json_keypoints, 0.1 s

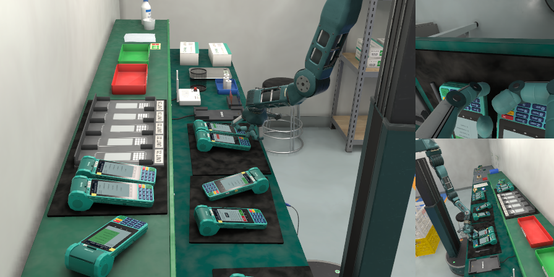R 319 -346 27, 20 -29 -94, 43 88 -18, 10, tips 0 -1 153, 17 10 113, -17 10 113. Base. Camera 385 1474 906, 5 -89 -44, -100 -6 3
{"arm": {"points": [295.6, -310.5, 139.5, 313.1, -358.6, 30.0, 325.8, -332.6, 24.5], "thumb": [0.0, -0.6, 153.0], "index": [16.7, 9.6, 112.7], "middle": [-16.7, 9.6, 112.7]}, "base": [0.0, 0.0, 0.000]}

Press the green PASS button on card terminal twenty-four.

{"arm": {"points": [299.7, -312.6, 141.2, 317.7, -360.9, 31.8, 330.4, -334.6, 26.3], "thumb": [0.0, -0.2, 152.8], "index": [16.9, 9.6, 112.7], "middle": [-16.9, 9.6, 112.7]}, "base": [0.1, 0.0, 0.000]}
